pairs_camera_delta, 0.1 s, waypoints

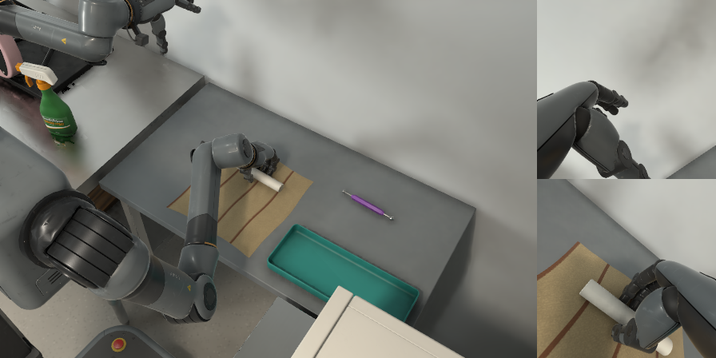R -34 -17 1438, 0 63 78, 56 -65 51, 29, tips 17 25 123, 26 70 124, 6 71 124, -14 68 121. L -205 -343 1237, 28 29 92, -54 83 -10, 96, tips 17 13 122, 29 -106 123, 6 -107 125, -18 -107 121. Base. Camera 1131, 0 -62 -78

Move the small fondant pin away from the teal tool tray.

R: position x=+1 y=-14 z=-19 grip=+15 thumb thumb_x=+0 thumb_y=-9 thumb_z=+0 index index_x=+1 index_y=+8 index_z=+0 middle middle_x=+0 middle_y=+6 middle_z=-1 ring ring_x=-1 ring_y=+8 ring_z=+0 | L: position x=+0 y=+0 z=+0 rotation rx=+0.5 ry=+0.2 rz=+0.5 thumb thumb_x=+0 thumb_y=+0 thumb_z=+0 middle middle_x=+0 middle_y=+0 middle_z=+0 ring ring_x=+0 ring_y=+0 ring_z=+0 | base forward=+0 left=+0 turn_left=+0.1
